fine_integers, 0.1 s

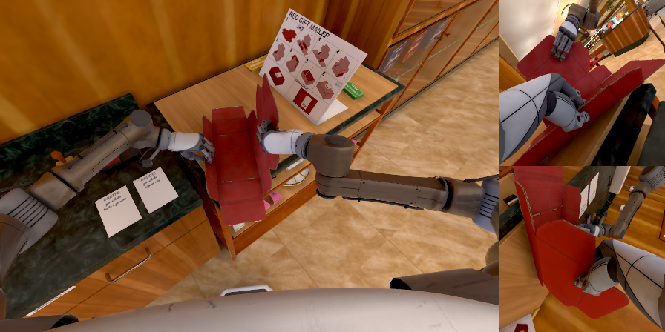R 589 -119 204, 94 1 -34, -6 99 -15, 0, tips 17 44 134, 25 58 136, 6 55 134, -11 53 129. L 600 89 61, 2 -45 -89, 6 89 -44, 0, tips 17 -42 133, 25 -55 135, 7 -54 135, -11 -52 131. Base. Head -6 56. Camera 126 -9 712, 55 -5 -83, -10 -100 0
58881,-11888,20423,-1668,19081,-1050,0,1750,4394,13360,2465,5809,13569,589,5518,13383,-1074,5260,12874,59964,8942,6085,798,30234,-7108,0,1716,-4166,13325,2469,-5503,13494,694,-5365,13467,-1136,-5200,13080,0,0,0,-974,9792

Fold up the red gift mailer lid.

58806,-9849,20157,-1192,19120,-347,24,2350,8493,10960,1888,2985,12014,555,4671,12909,-1075,5238,12865,60013,9043,6025,775,30232,-7101,0,2129,-8129,11095,1980,-3220,12211,520,-4015,12713,-1103,-4572,12761,1,2,-3,-971,9791
